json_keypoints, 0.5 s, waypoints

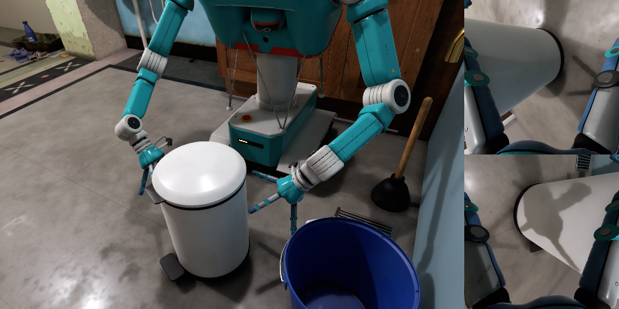R 585 -121 213, 10 67 -74, 78 41 47, 126, tips 0 -105 99, 104 0 100, 0 104 100, -104 0 100. L 538 219 220, 26 -57 -78, -87 22 -45, 126, tips 0 105 99, 104 0 100, 0 -104 100, -104 0 100. Camera 1060 454 871, -65 -43 -62, -51 86 -7
{"right": {"points": [573.8, -200.9, 301.8, 528.5, -150.8, 178.6, 642.2, -90.6, 247.9], "thumb": [0.0, -104.7, 99.3], "index": [103.9, 0.0, 100.4], "middle": [0.0, 103.9, 100.4], "ring": [-103.9, 0.0, 100.4]}, "left": {"points": [507.4, 287.8, 313.8, 474.6, 234.9, 187.9, 601.6, 203.2, 252.9], "thumb": [0.0, 104.7, 99.2], "index": [104.0, 0.0, 100.2], "middle": [0.0, -104.1, 100.2], "ring": [-104.0, 0.0, 100.2]}}

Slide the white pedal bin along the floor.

{"right": {"points": [581.3, -178.4, 302.0, 536.2, -129.3, 178.3, 649.8, -68.6, 247.3], "thumb": [0.0, -104.5, 99.6], "index": [104.6, 0.0, 99.0], "middle": [0.0, 104.6, 99.0], "ring": [-104.6, 0.0, 99.0]}, "left": {"points": [526.5, 269.0, 310.9, 493.7, 216.1, 185.0, 620.6, 184.4, 250.0], "thumb": [0.0, 105.2, 99.0], "index": [105.4, 0.0, 98.3], "middle": [0.0, -105.4, 98.3], "ring": [-105.4, 0.0, 98.3]}}
